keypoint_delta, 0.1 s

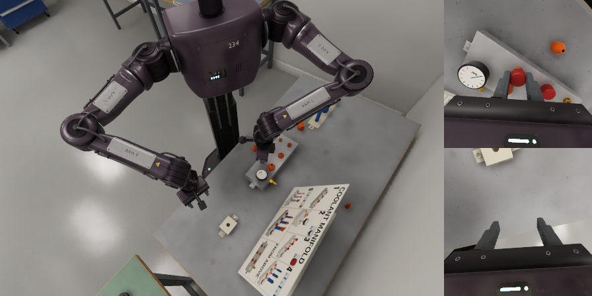R -201 876 295, 0 100 0, -78 0 -62, 68. L 74 912 485, 0 100 0, 21 0 98, 27. Base. Camera 1848, -10 85 51, 99 12 0

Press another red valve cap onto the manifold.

R500500500 L500508501498501488503501512 B500500500
